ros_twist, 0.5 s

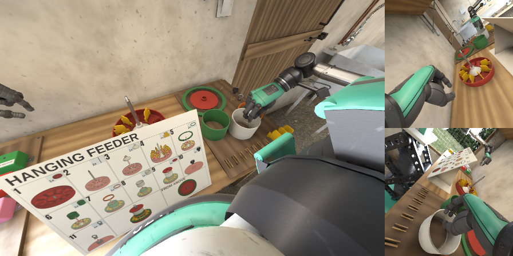R 253 -435 138, 3 10 -99, 18 98 11, 15, tips 15 32 124, 24 62 126, 6 62 125, -10 40 66, -21 39 60. L 557 230 240, 6 -34 -94, -16 93 -34, 5, tips 15 -33 125, 16 -61 126, 6 -44 75, -10 -40 66, -22 -39 60. Base. Head -31 50. Camera 88 -40 518, 50 -33 -80, -52 -85 3

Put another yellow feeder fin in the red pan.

right_twist: {linear: {x: -0.155, y: -0.160, z: -0.039}, angular: {x: 0.00, y: 0.01, z: 0.18}}
right_gripper: {position: 0.015}
right_thumb: {thumb_x: 0.000, thumb_y: 0.000, thumb_z: 0.000}
right_index: {index_x: 0.000, index_y: 0.000, index_z: 0.000}
right_middle: {middle_x: 0.000, middle_y: 0.000, middle_z: 0.000}
right_ring: {ring_x: 0.000, ring_y: 0.000, ring_z: 0.000}
right_little: {little_x: 0.000, little_y: 0.000, little_z: 0.000}
left_twist: {linear: {x: 0.000, y: 0.000, z: 0.000}, angular: {x: 0.00, y: 0.00, z: 0.00}}
left_gripper: {position: 0.004}
left_thumb: {thumb_x: 0.000, thumb_y: 0.000, thumb_z: 0.000}
left_index: {index_x: 0.000, index_y: 0.000, index_z: 0.000}
left_middle: {middle_x: 0.000, middle_y: 0.000, middle_z: 0.000}
left_ring: {ring_x: 0.000, ring_y: 0.000, ring_z: 0.000}
left_little: {little_x: 0.000, little_y: 0.000, little_z: 0.000}
cmd_vel: {linear: {x: 0.000, y: 0.000}, angular: {z: 0.000}}
head: {pan: 0.00, tilt: 0.00}
